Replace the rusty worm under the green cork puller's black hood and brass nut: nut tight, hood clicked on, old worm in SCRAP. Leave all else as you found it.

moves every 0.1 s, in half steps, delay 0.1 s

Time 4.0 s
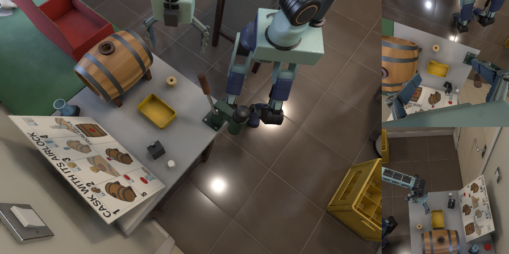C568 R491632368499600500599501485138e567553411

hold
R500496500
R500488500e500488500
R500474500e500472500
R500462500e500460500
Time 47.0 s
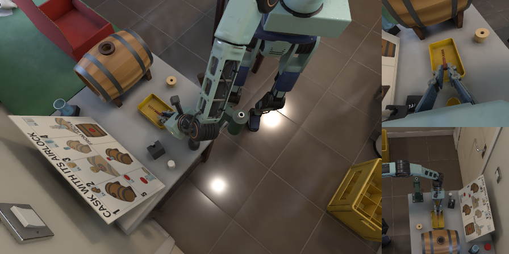C568 R475692338449572547567500574019e536577360

hold
R500478500
R500442500
R499426498495506496505
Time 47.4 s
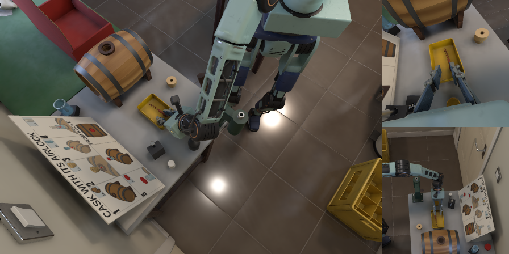C568 R475691338449572547567500574028e536576360

R501438497488516489500
R498456494483524482500
R498460489481526482500
R499462484482526483500
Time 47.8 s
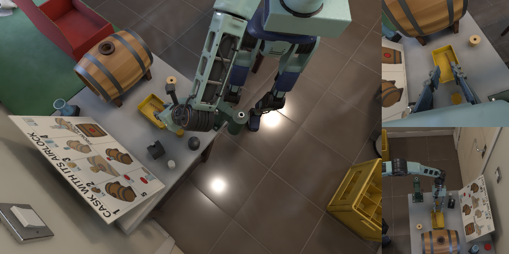C568 R475677337459579545574500567033e534566366

R497466478480526484500
R494470473478526485500
R492474469480524487500
R494478466478524488500
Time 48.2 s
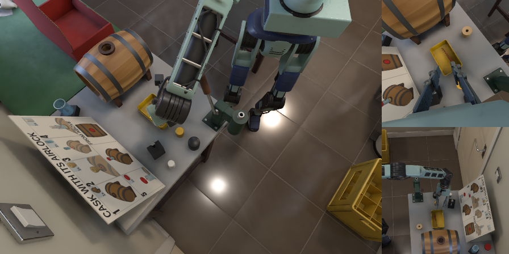C568 R474669332479591537587500549033e530566373

R492484462476526489500
R491486461477526491500
R490490459476526492500
R490492459476526492500
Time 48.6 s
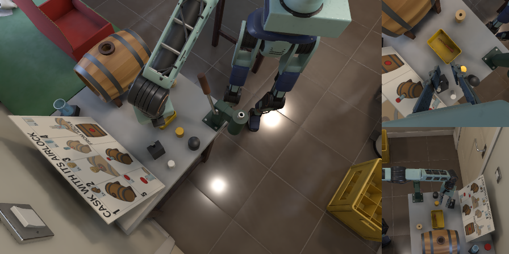C568 R473665325491596526594500533033e527568374

R490494459475524495500
R492496459476524497500e484510520
R492498462474526498500e482504524
R490500466474526498500e488494525
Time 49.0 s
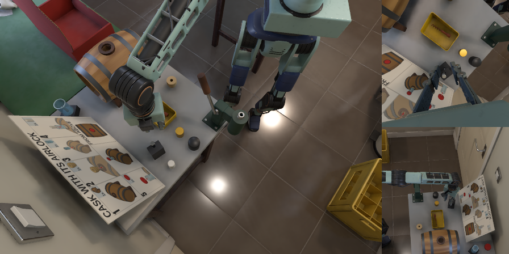C568 R471664316499600509599500515033e524572377

R492498469474524498500
R496498472474524500500
R493498476473526503500
R496500483479520502500
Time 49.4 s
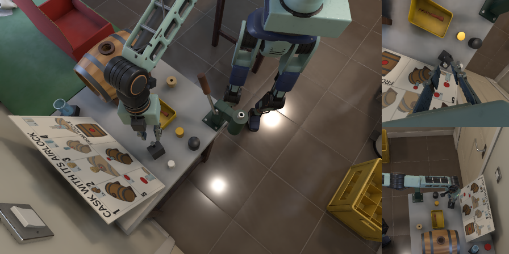C568 R469664309499599489600500496033e522569382

hold
R499500498
hold
hold
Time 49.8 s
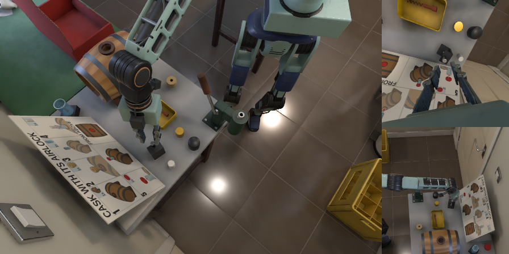C568 R468664306497598481599500487033e521566386

R501516502
R502530503
R501538502
R499536503
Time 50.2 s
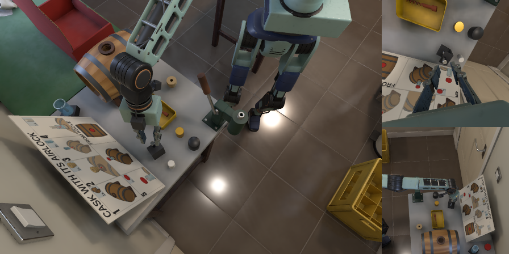C568 R468668307498598481599500487033e520569386

R500534500
R500528500
R500518500
hold
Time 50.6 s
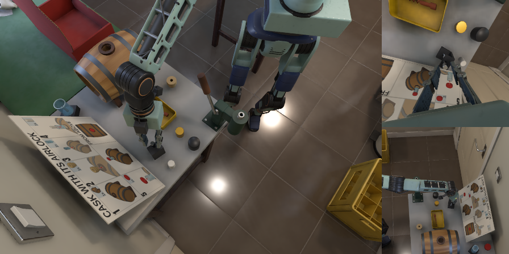C568 R469675307498598481599500487033e520572385

hold
R500498500500500500473
R500500500
hold
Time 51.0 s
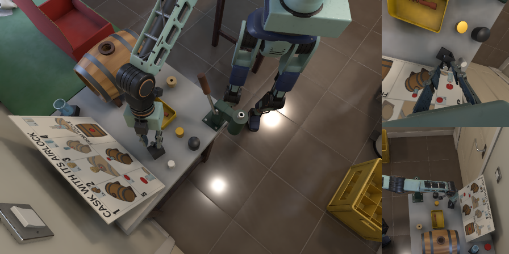C568 R468675307498598481599500487028e520572385

hold
hold
hold
hold
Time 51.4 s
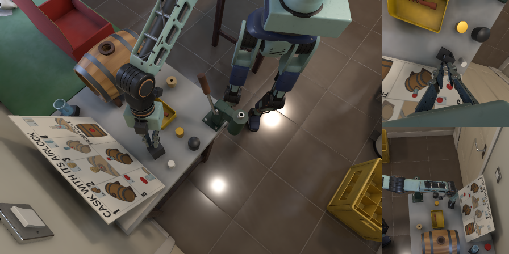C568 R468675307497598481599500487013e520572385

hold
R500474500
R500444500
R501416502
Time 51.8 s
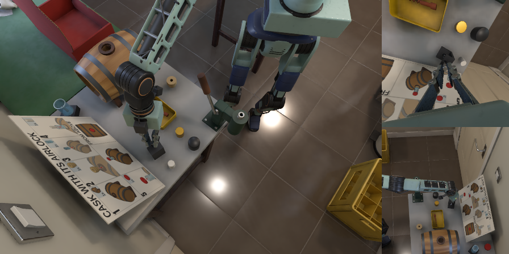C568 R468671307497598480599500487013e520571385

R503404501
R507398503500498500500
R515398504500494500500e516452521
R532408508501492497500
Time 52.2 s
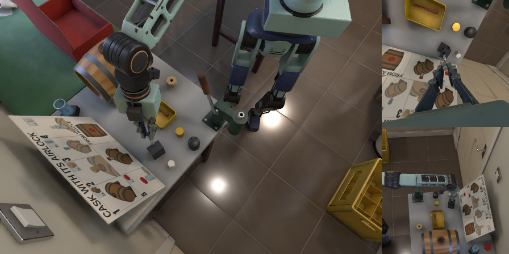C568 R469650307497598480599501488013e523560388

R545418513502494499500
R564434517500494500500
R582450523500494500500
R589468525502492499500
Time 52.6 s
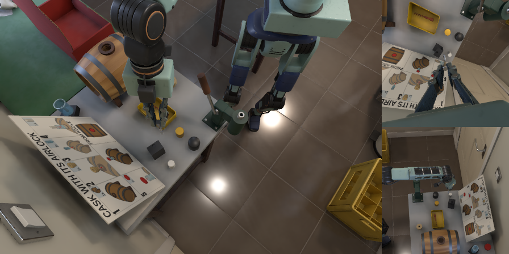C568 R481634310498598480600501493013e529546394

R593482525501492497500
R595492524501494497500
R597498527501494497500e541454530
R597500527502494499500e540460528
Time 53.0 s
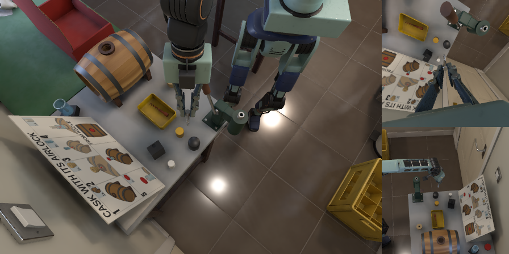C568 R502630315499598479600501498013e540532402

R597500527502492499500e547460524
R596500525502492499500e551462519
R598500524501494497500
R597502527501494497500
